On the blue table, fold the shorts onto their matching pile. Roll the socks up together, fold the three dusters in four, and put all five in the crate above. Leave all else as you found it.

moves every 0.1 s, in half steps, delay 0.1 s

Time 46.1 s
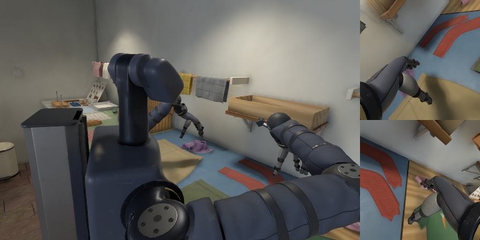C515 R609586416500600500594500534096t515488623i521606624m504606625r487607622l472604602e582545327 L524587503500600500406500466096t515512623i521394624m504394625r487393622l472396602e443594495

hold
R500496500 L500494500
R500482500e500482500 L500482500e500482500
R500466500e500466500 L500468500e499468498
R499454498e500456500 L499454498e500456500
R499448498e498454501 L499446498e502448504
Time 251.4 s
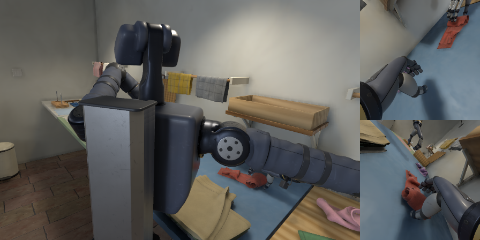C515 R605625464482588544438455564072t515503625i521590625m504590626r488591622l473592608e621558360 L515609509517598506409518463040t515481624i521426626m504426625r488425622l472423609e431509481

R500502500t500503500i500495500m500496500r500496500l500496501
R500502500t500511500i500487500m500488500r500489500l500488501
Ri500487500m500488500r500488500l500488501
R500502500501500502500t500510500i500488500m500488500r500488500l500492499e497516499
R500504500t500510500i500488500m500487500r500488500l500492499e496518495
Rt500509500i500488500m500487500r500488500l500490500e497514497
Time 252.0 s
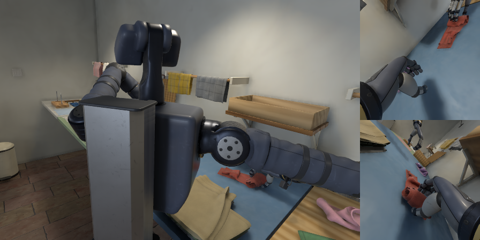C515 R605626464481587545438454564046t515515625i521575625m504576626r488577622l473579609e621561359 L515609509517598506409518463040t515481624i521426626m504426625r488425622l472423609e431509481

R500502500t500510500i500488500m500487500r500487500l500488500
Rt500511500i500495500m500494500r500494500l500489500
R498502501t500511500i500495500m500494500r500494500l500495500e497514497
R498504501t501511497i500493498m500495498r500492500l500492500
R500504500t502522492i499485496m500490497r500491500l500492500
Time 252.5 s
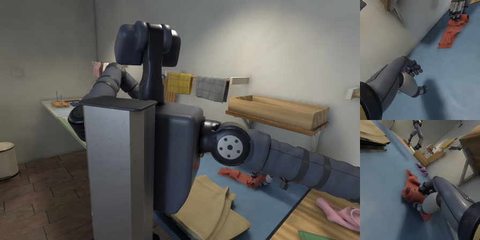C515 R605627464481587545438454564017t515530625i521563626m504562626r488563622l473564609e620564358 L515609509517598506409518463040t515481624i521426626m504426625r488425622l472423609e431509481

Rt503526489i499483494m501489496r500492499l500491500e496512495
R500502500t502519493i499487496m501492498
R500504500t501515495i500489497
R500504500t501512496i500490497r500497500e495516498
R500504500501500502500t501509497i500492497m500495498r500496500l500498500
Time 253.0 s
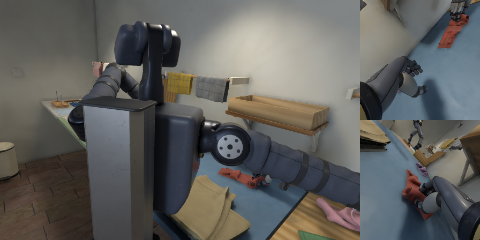C515 R605627464481587545438454564007t516535623i521558625m505557625r488554622l472555609e619567358 L515608509517598506409518463040t515481624i521426626m504426625r488425622l472423609e431509481

R499504498t500507498i500493498m500495499
R498504501t500504499i500495499m500496499l500498500e495514498
R498504501t500503499i500496499m500497499e494518496
R500504500t499503499i499496499r500498500l500499500e494516496
R500504500t499502500e495514498
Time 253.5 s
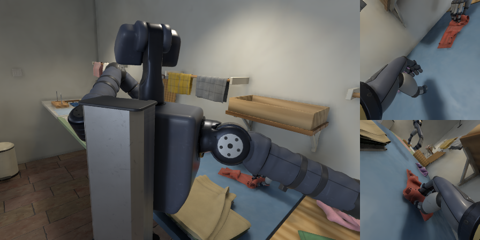C515 R605628464480587545439453564009t516532624i522557625m504556625r487551622l472552609e617571357 L515609509517598506409518463040t515481624i521426626m504426625r488425622l472423609e431509481

R500506500i500497500m500498500e495514498
Rt500502500i500498500
R500504500500500500500
Ri500497499r500498499l500499500
hold
hold
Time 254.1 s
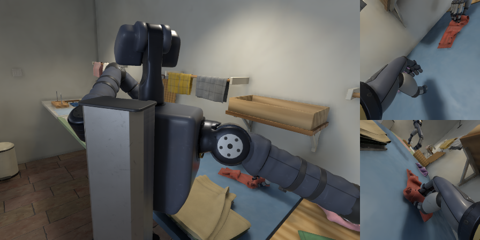C515 R605628464480587545439453564010t516531624i521556626m504555626r487550622l472551609e617572356 L515608509517598506409518463040t515481624i521426626m504426625r488425622l472423609e431509481

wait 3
R500502500498500496500i500498500
R498500501495500493500e502494499
R498498501494500490500t499503500
R496496502492500486500
R494494502489502483500l500499500
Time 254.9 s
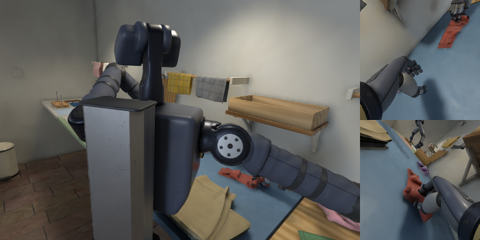C515 R605628464486589542436459565011t516530625i522556626m504555626r487550622l472551609e618568357 L515609509517598506409518463040t515481624i521426626m504426625r488425622l472423609e431509481

R495492504485502480500t499504499i499497499m500497499r500498500
R493490505484502477500
R493488505483502475500
R492486506485500474500
R490486506485500474500m500498500
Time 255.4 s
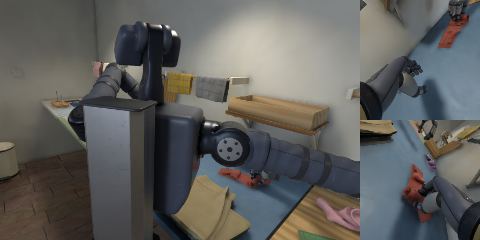C515 R604626465506596529431483570010t515530625i521556626m504554625r487548622l472550609e622558362 L515609509516598506409518463040t515481624i521426626m504426625r488425622l472423609e431509481

R488488507485498474500
R489490509485496474500
R487492510487494473500t500505499l501499500
R485492511487494473500i500497499
R485492511487494473500
